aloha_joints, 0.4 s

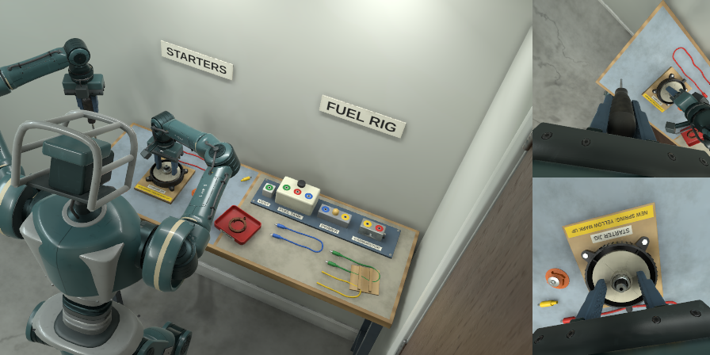R joints 100 2 -109 70 -74 76 69, 501 35 50, 0 0 -100, 8 100 0, 50. L joints 131 48 -109 94 118 -101 67, 442 256 279, -1 -2 -100, 40 -92 1, 29. Torso joints 386. Base. Camera -611 -584 1387, 66 16 -73, 32 -94 9
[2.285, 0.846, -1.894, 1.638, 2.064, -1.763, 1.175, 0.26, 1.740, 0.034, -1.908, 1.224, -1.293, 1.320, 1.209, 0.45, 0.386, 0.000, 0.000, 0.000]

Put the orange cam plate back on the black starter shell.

[2.286, 0.847, -1.894, 1.639, 2.065, -1.764, 1.176, 0.00, 1.768, 0.039, -1.890, 1.228, -1.276, 1.348, 1.207, 0.45, 0.386, 0.000, 0.000, 0.000]
